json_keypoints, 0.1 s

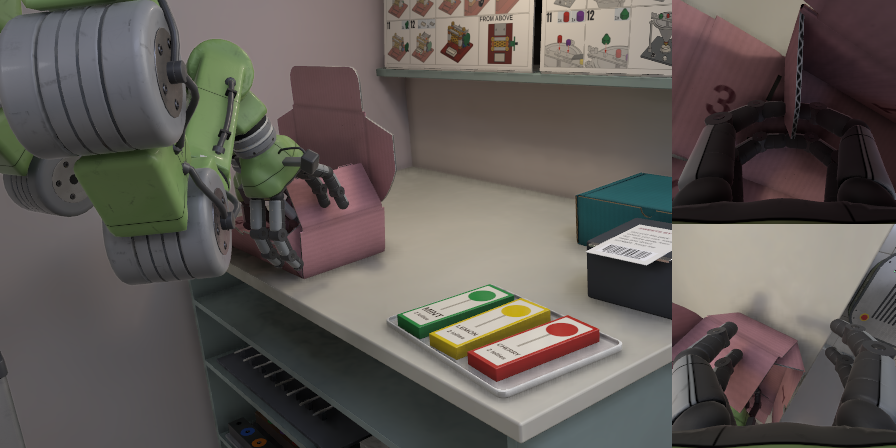R 365 72 966, 44 7 -90, -85 -29 -44, 104, tips 18 -60 147, 18 60 147, -18 60 147, -18 -61 146. L 447 312 885, 34 8 -94, 46 -88 9, 0, tips 19 9 131, 18 -5 132, -18 -3 127, -18 8 127. Base. Camera -109 -805 1273, 49 82 -29, 84 -53 -12
{"right": {"points": [312.7, 63.9, 1073.2, 417.8, 90.1, 992.6, 312.5, 54.5, 938.5], "thumb": [18.1, -59.8, 146.8], "index": [18.4, 59.8, 146.5], "middle": [-18.4, 59.5, 146.5], "ring": [-18.4, -60.9, 146.2]}, "left": {"points": [406.2, 302.2, 997.0, 452.0, 303.4, 885.6, 442.8, 321.0, 883.8], "thumb": [18.6, 9.2, 130.9], "index": [18.4, -4.8, 132.1], "middle": [-18.4, -3.2, 126.5], "ring": [-18.4, 7.6, 127.0]}, "base": [0.0, 0.0, 0.000]}

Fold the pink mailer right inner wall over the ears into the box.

{"right": {"points": [321.9, 91.0, 1071.3, 421.5, 117.6, 983.8, 312.3, 81.2, 936.8], "thumb": [18.1, -60.5, 146.1], "index": [18.4, 60.1, 146.5], "middle": [-18.4, 59.9, 146.5], "ring": [-18.4, -59.9, 146.4]}, "left": {"points": [400.1, 301.0, 980.4, 447.2, 301.2, 869.6, 438.1, 318.9, 867.5], "thumb": [18.4, -3.4, 121.4], "index": [18.4, 15.0, 116.0], "middle": [-18.4, 13.8, 117.0], "ring": [-18.4, -11.2, 116.5]}}
